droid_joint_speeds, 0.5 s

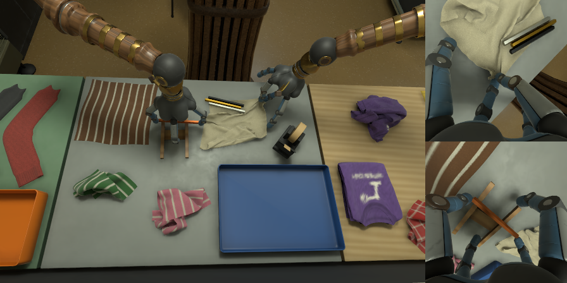R joints 61 59 -116 115 51 -82 -25, 507 -199 46, 0 1 -100, 3 100 1, 145, tips 0 -81 179, 72 0 178, 0 84 179, -73 0 179. L joints 48 84 -146 125 40 -30 -164, 390 142 35, 0 -37 -93, 10 -92 37, 0, tips 0 11 182, 116 0 177, -2 -4 181, -115 0 177. Torso joints 478. Base. Camera 890 -125 800, -37 7 -93, 1 100 7

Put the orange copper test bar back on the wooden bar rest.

[0.01, -0.01, -0.04, -0.06, -0.03, 0.07, -0.08, 0.34, 0.000, 0.000, 0.000, 0.000, 0.000, 0.000, 0.000, 0.000, 0.000, 0.000, 0.000, 0.000, 0.00, 0.00, 0.00, 0.00, 0.00, 0.00, 0.00, 1.00, 0.000, 0.000, 0.000, 0.000, 0.000, 0.000, 0.000, 0.000, 0.000, 0.000, 0.000, 0.000, 0.000, 0.000, 0.000, 0.000]
